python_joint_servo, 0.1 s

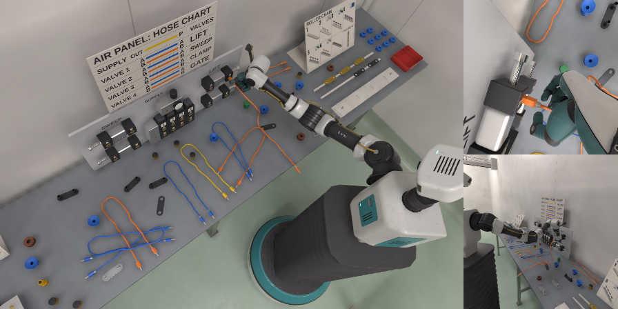R joints 43 46 59 30 -89 132, 527 -651 1084, 76 10 -64, -54 -45 -71, 10, tips 17 29 108, 17 65 107, 7 43 73, -10 40 65, -21 39 58. Torso joints 462. Base. Camera 636 298 2301, -9 -43 -90, -99 -3 11
arm.servo_j([0.747, 0.801, 1.029, 0.522, -1.552, 2.311])
arm.gripper.move(0.010)
arm.move_thumb(0.017, 0.029, 0.108)
arm.move_index(0.017, 0.065, 0.107)
arm.move_middle(0.007, 0.043, 0.073)
arm.move_ring(-0.010, 0.040, 0.065)
arm.move_little(-0.021, 0.039, 0.058)
torso.move(0.462)
base.move(0.000, 0.000, 0.000)

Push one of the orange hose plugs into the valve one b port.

arm.servo_j([0.748, 0.800, 1.025, 0.521, -1.551, 2.310])
arm.gripper.move(0.011)
arm.move_thumb(0.018, 0.028, 0.106)
arm.move_index(0.018, 0.066, 0.108)
arm.move_middle(0.007, 0.043, 0.075)
arm.move_ring(-0.010, 0.040, 0.066)
arm.move_little(-0.021, 0.039, 0.059)
